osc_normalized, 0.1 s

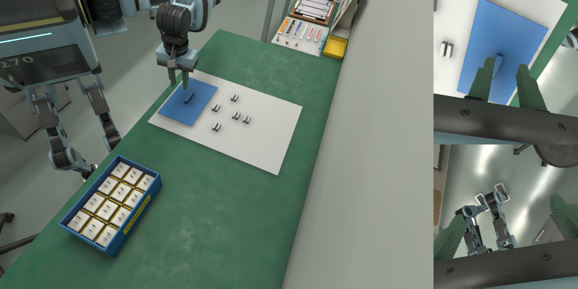R 280 -299 258, 0 0 -100, -26 -97 0, 110. L 348 388 126, 1 0 -100, -66 -75 0, 30. Base. Camera 965 197 682, -51 29 -81, 43 90 5

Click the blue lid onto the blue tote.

[0.000, 0.000, 0.000, 0.000, 0.000, 0.000, -1.00, -0.032, 0.038, -0.003, -0.002, -0.002, -0.064, 0.45, 0.000, 0.000, 0.000]
